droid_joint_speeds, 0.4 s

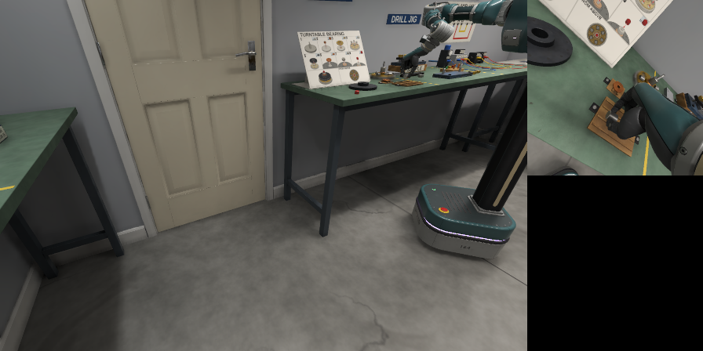R joints 95 40 -110 132 54 -101 133, 434 -118 903, 0 0 -100, 77 -64 0, 6, tips 15 32 124, 15 61 125, 7 45 63, -10 43 56, -22 42 50. Torso joints 667. Base. Camera 701 1440 1100, 29 -82 -50, -95 -32 -2

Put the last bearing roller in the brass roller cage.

[0.22, 0.50, -0.15, 0.07, -0.24, 0.63, -0.95, 1.00, 0.000, 0.000, 0.000, 0.000, 0.000, 0.000, 0.000, 0.000, 0.000, 0.000, 0.000, 0.000, 0.000, 0.000, 0.000, -0.001, 0.000, 0.000, 0.000]
